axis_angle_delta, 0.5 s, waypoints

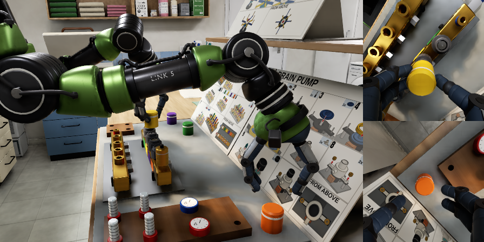R 682 -340 107, 0 0 -100, -83 56 0, 54, tips 0 -36 146, 12 35 146, -12 35 146. L 512 41 149, -3 -2 -100, 82 57 -4, 30, tips 0 23 144, 12 -25 146, -12 -24 146. Base. Camera 404 -755 377, 23 93 -30, 97 -25 -2

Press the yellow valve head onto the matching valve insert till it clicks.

right position: 0.0 0.1 0.0; gripper: 5.4; thumb: 0.0 0.0 0.0; index: 0.0 0.0 0.0; middle: 0.0 0.0 0.0
left position: 0.0 0.1 -1.3; gripper: 1.5; thumb: 0.0 -2.7 -1.1; index: 0.0 2.4 -0.9; middle: 0.0 2.5 -0.9
base: 0.0 0.0 0.0
